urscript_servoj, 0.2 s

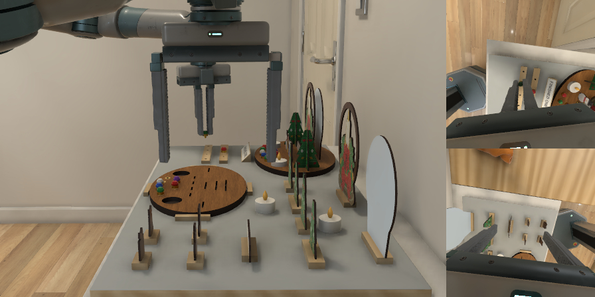R joints 65 72 -57 115 -93 101 -24, 496 -447 176, 0 0 -100, -91 42 1, 128. L joints 80 24 -86 75 -100 87 -48, 709 142 73, 1 0 -100, 99 -16 1, 13. Torso joints 714. Camera 247 -1041 343, 39 89 -24, 92 -40 -2
servoj([1.1281, 1.2574, -1.0032, 2.0156, -1.6284, 1.7568, -0.4193]) # right
rq_move(0) # right
servoj([1.3877, 0.4217, -1.5068, 1.3175, -1.7372, 1.5116, -0.8366]) # left
rq_move(230) # left
set_torso([0.714])

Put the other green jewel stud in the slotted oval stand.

servoj([1.3909, 0.3823, -1.5072, 1.4753, -1.7445, 1.5479, -0.5981]) # left
rq_move(255) # left
